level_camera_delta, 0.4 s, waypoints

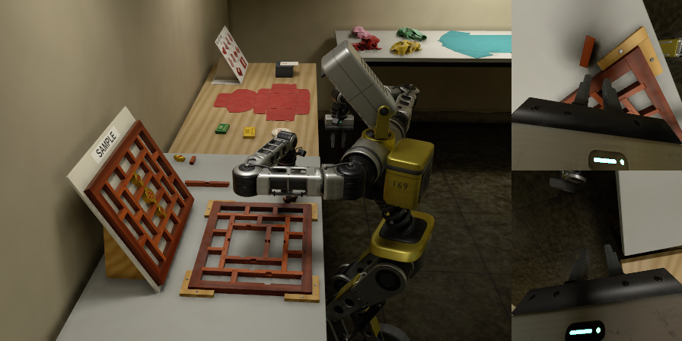R 314 931 1924, 1 100 0, -100 1 9, 29. L 89 971 1610, 1 100 0, 54 0 -84, 22. Base. Camera 1028, -1 48 88, 100 2 0

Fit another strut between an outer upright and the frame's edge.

R499500499500500500500 L516505539500510501500 B500500500
